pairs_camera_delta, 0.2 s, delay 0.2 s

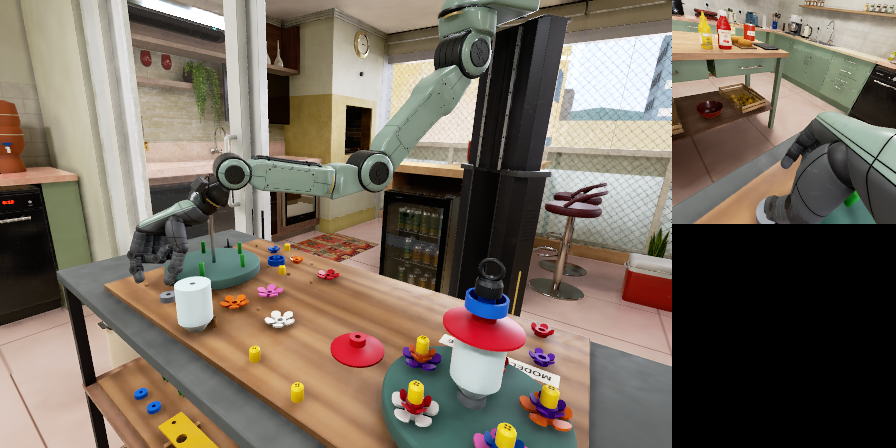R -364 103 671, -8 99 -15, -99 -6 12, 26, tips 20 25 149, 20 87 150, 8 53 90, -13 49 80. Base. Camera 345, 3 -96 -26

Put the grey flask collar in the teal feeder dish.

position x=+9 y=-2 z=-3 rotation rx=+0.0 ry=-0.5 rz=-0.1 grip=+1 thumb thumb_x=+0 thumb_y=+0 thumb_z=+0 index index_x=+0 index_y=+0 index_z=+0 middle middle_x=+0 middle_y=+0 middle_z=+0 ring ring_x=+0 ring_y=+0 ring_z=+0 | base forward=+0 left=+0 turn_left=+0.0
